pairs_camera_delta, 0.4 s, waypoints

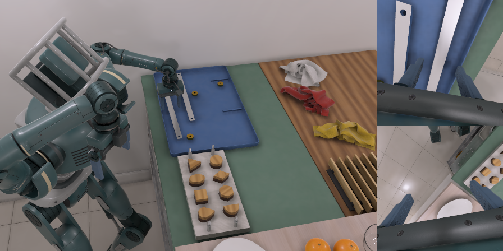R -199 89 1074, 0 73 68, 47 -60 65, 110. L -80 -90 1849, 0 73 68, -97 16 -18, 63. Base. Camera 1239, 0 -73 -68

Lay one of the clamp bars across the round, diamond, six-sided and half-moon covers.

R: position x=+0 y=+0 z=+0 | L: position x=+3 y=+22 z=+21 rotation rx=-0.5 ry=+0.6 rz=+0.7 grip=-26 | base forward=+0 left=+0 turn_left=+0.0
